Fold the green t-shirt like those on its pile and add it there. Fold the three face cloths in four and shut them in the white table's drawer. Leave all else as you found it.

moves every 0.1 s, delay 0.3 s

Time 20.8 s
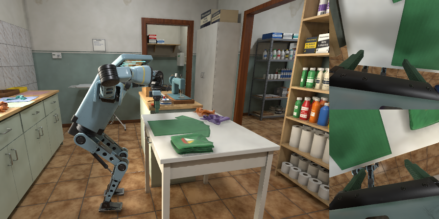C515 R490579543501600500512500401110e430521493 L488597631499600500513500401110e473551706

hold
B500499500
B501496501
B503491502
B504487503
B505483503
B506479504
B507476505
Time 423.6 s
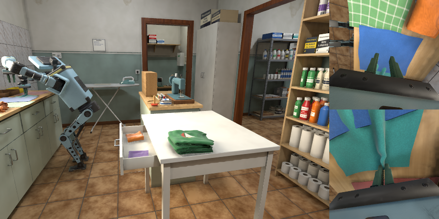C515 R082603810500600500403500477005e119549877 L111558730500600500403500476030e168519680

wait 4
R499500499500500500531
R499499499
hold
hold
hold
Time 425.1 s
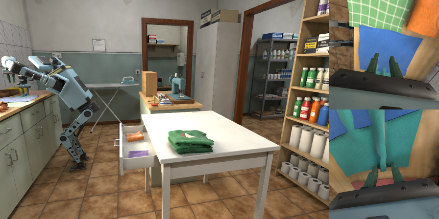C515 R081602810500600501403500477036e119548877 L111558730500600500403500476030e168519680

R499469498500488500500e501486495
R498471496500485500500
R497474494500483500500
R496476492500483500500
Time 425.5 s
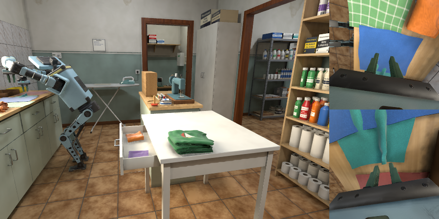C515 R081589810500600499405499469028e120542876 L111558730500600500403500476030e168519680

R495482490501483500500
R495486489500484500500
R495491490500487500500
R496496492500491500500
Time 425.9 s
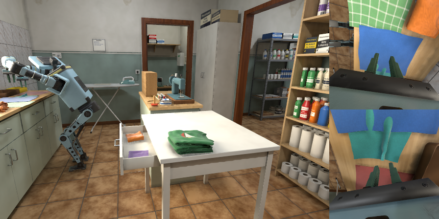C515 R080578807500600499416500446028e119538871 L111558730500600500403500476030e168519680

R498499496500495500500
hold
hold
hold
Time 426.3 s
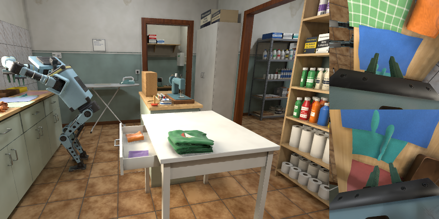C515 R078574803500600500427500432028e118537866 L111558730500600500403500476030e168519680

B501497500
B502492500
B502486500
B503481499
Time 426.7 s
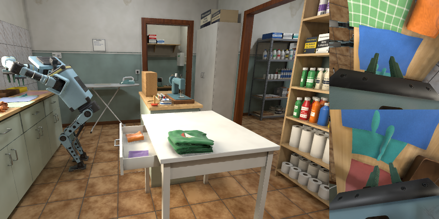C515 R078574803500600500427500431028e118537867 L111558730500600500403500476030e168519680

B504477498
B505473498
B505470498
B505467498
